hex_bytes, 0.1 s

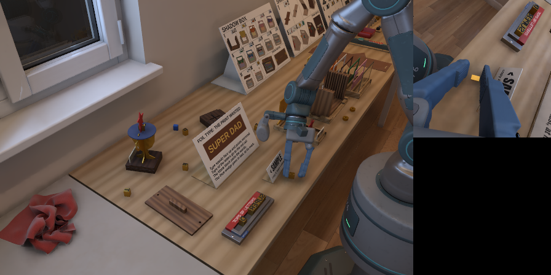R 247 760 823, -15 79 -60, -97 1 26, 27. Base. Camera 785, -1 60 80, 100 1 0

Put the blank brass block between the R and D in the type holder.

8007F5807800800800B32800800800
